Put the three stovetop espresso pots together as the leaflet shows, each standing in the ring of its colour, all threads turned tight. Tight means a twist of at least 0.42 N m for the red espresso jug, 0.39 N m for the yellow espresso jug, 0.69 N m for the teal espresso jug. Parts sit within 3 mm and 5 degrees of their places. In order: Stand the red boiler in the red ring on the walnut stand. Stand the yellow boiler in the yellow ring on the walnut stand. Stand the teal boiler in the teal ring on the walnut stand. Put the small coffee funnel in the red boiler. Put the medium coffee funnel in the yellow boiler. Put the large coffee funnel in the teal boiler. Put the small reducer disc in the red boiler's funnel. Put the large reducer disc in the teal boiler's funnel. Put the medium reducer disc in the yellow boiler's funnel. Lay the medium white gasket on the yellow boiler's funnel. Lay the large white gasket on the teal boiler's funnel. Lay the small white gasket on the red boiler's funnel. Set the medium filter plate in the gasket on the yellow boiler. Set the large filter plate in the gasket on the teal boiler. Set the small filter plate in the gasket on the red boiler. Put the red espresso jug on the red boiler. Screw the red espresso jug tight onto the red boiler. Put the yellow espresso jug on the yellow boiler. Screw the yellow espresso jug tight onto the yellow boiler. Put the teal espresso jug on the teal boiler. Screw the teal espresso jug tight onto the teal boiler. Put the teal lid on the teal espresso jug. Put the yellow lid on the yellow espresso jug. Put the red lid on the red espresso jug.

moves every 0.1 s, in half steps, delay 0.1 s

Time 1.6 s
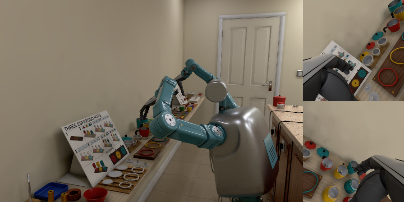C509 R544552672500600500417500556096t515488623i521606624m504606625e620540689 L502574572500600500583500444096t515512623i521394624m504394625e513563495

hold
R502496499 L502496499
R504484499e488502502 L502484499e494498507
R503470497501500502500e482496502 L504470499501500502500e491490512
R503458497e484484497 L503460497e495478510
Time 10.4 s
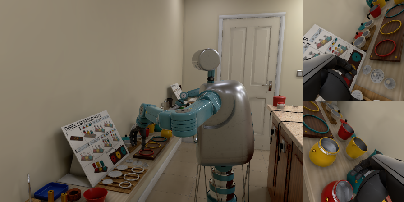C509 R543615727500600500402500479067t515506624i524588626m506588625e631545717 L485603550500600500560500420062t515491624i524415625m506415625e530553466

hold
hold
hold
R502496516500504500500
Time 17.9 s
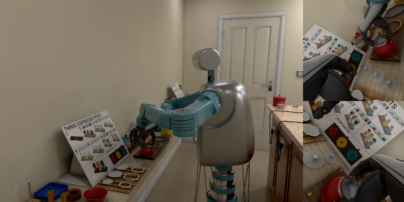C509 R494618597500600500400500508051t515513624i524579625m506579626e536573667 L485603550500600500560500420062t515491624i524415625m506415625e530552466

Rt500495500i500505500m500506500
Rt500493500i500507500m500508500
Rt500495500
hold
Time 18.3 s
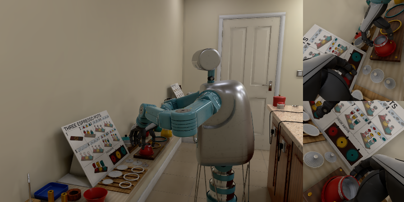C509 R494619597500600500400500508063t515508625i524585626m506586626e536573667 L485603550500600500560500420062t515491624i524415625m506415625e530552466

R500490500
R500470500
R503446508t500495500i500505500m500505500e492468507
R509424524t500494500i500506500e494456524
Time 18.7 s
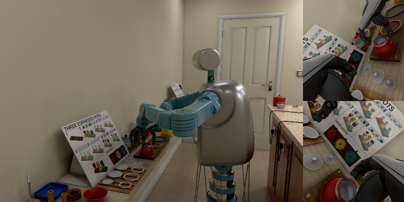C509 R494614597500600500400500508066t515506625i524587625m506588626e536572667 L485603550500600500560500420062t515491624i524415625m506415625e530552466

R519426553500498500500
R530458589
R539490613500498500500
R544506620501496497500e572498616
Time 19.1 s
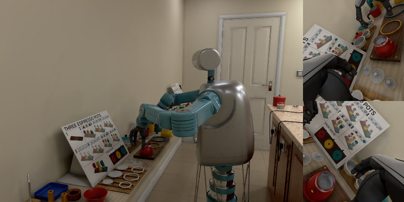C509 R499602612499600499400499507077t515501625i524593626m506592626e538565679 L485603550500600500560500420062t515491624i524415625m506415625e530552466

R544512620501496497500e587492615
R542512621502496499500
R543514623
R545512622499496498500
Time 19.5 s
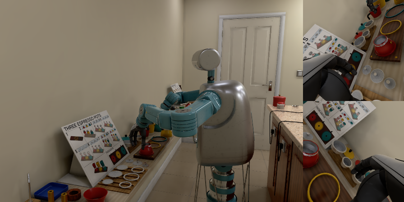C509 R509604638499600500400499504077t515501625i524593625m506592626e557564703 L485603550500600500560500420062t515491624i524415625m506415625e530552466

R544512620499496498500
R542512621500496500500
R542512621
R544512620502498499500
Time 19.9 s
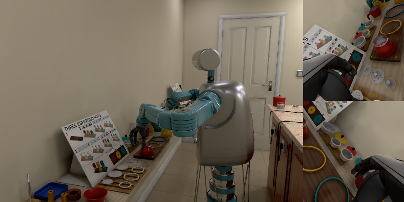C509 R518607664500600500400500500077t515501625i524593625m506592626e588560719 L485603550500600500560500420062t515491624i524415625m506415625e530552466

R541514619502496499500
R540516615
R535518600500498500500
R524522570
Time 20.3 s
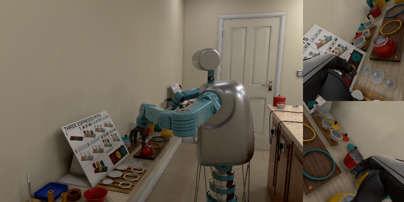C509 R528610689500600500400500498077t515501625i524593625m506592626e615551721 L485603550500600500560500420062t515491624i524415625m506415625e530552466

R512520538
R505510515
hold
hold
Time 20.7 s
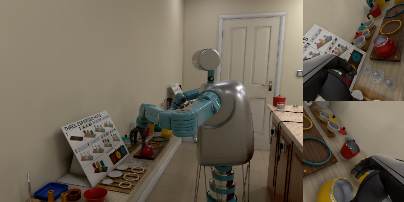C509 R530613696500600500400500498077t515501625i524593625m506592626e622549720 L485603550500600500560500420062t515491624i524415625m506415625e530552466

hold
hold
R499510498
R499518496499498498500
R499522498
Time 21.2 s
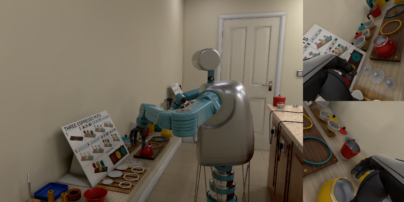C509 R530615696500600500400500498077t515501625i524593625m506592626e622549720 L485603550500600500560500420062t515491624i524415625m506415625e530552466

R497522499t500502500i500498500m500498500
R500520500t500508500i500492500m500492500
R500518500t500511500i500489500m500489500
R500512500t500503500i500499500m500499499
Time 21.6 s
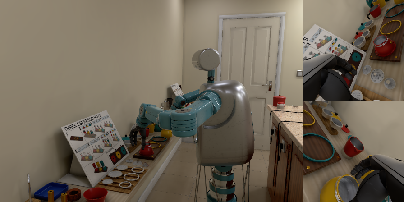C509 R530619696501600500400501497068t515505625i524588626m506588626e620550720 L485603550500600500560500420062t515491624i524415625m506415625e530552466

R500506500t500509500i500496500m500496499
Rt501516499i499493500m500493499
Rt501520498i499489500m500490499
Rm500491499
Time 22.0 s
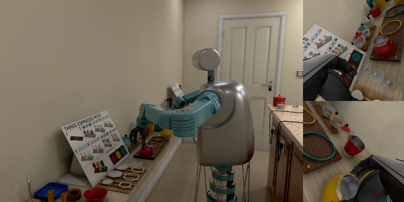C509 R530620696500600500400500497057t515512625i524583626m506584625e620551720 L485603550500600500560500420062t515491624i524415625m506415625e530552466

Rt501520497i499490499m500489498
R500498500
R500484500t501519497
R498466494t500517498
R490450472t500516498i500492499m500491498
R479444444t500514499i500493500m500492499
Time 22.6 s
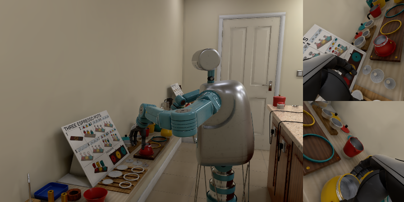C509 R530617695500600500400500497057t515511624i524583626m506583625e620550720 L485603550500600500560500420062t515491624i524415625m506415625e530552466

R469460415t500513499i500494500m500493499e437516508
R463480399500498500500t500512499i499495500
R460492391m500494499
R460498391
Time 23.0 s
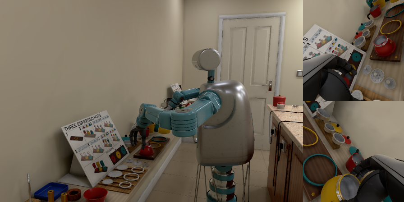C509 R524609679500600500400500496057t515511624i524583626m506583625e608553721 L485603550500600500560500420062t515491624i524415625m506415625e530552466

R460498391
R460496391500498500500
R462496390e376528452
R463498392e382522441
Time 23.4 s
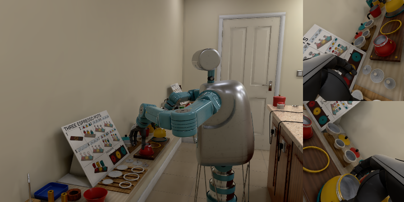C509 R515608656501600500400501496057t515511624i524583626m506583625e582562717 L485603550500600500560500420062t515491624i524415625m506415625e530552466

R464502396501498502500e394522432
R466504406e411520432
R475510432e440516447
R485514459
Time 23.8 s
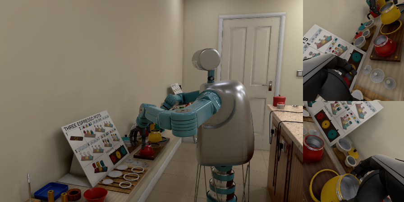C509 R507609633500600500400500495057t515511624i524583626m506583625e558567703 L485603550500600500560500420062t515491624i524415625m506415625e530552466

R495510481
hold
hold
hold
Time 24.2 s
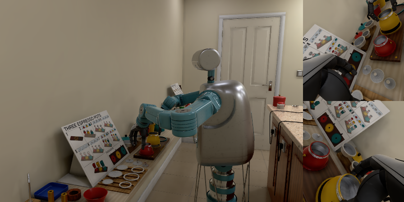C509 R505611628500600500400500495057t515511624i524583626m506583625e554569698 L485603550500600500560500420062t515491624i524415625m506415625e530552466

R497510499497502499500
R495520498
R497524499500502500500
R498520501t500509499i500496499m500495499
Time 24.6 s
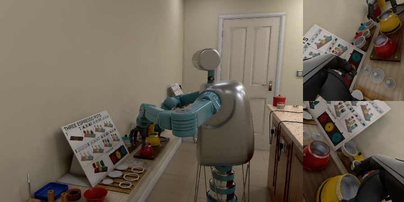C509 R504613628501600499400501496057t515511624i524583626m506583625e554570698 L485603550500600500560500420062t515491624i524415625m506415625e530552466

R500512500t500503500i500499500m500498500
R500506500t500499500i500501500m500501500
Rt500499500
Rt500498500i500502500m500502500
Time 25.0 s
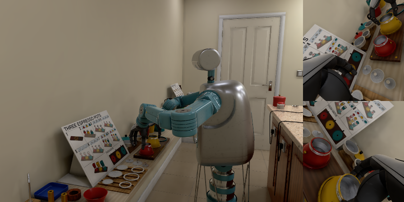C509 R504616627500600500400500496060t515509624i524584626m506584625e555572698 L485603550500600500560500420062t515491624i524415625m506415625e530552466

Rt500498500i500503500m500503500
Rt500494500i500506500m500506500
Rt500493500i500507500m500507500
Rm500505500
hold
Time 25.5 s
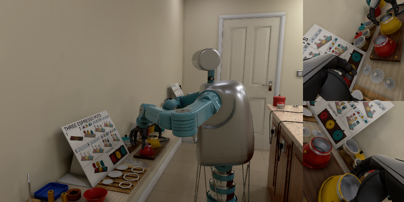C509 R504616628500600500400500496071t515504624i524590626m506590625e555572698 L485603550500600500560500420062t515491624i524415625m506415625e530552466

R500488500
R500470500
R502450516t500494500i500506500m500506500
R504434545e520454537
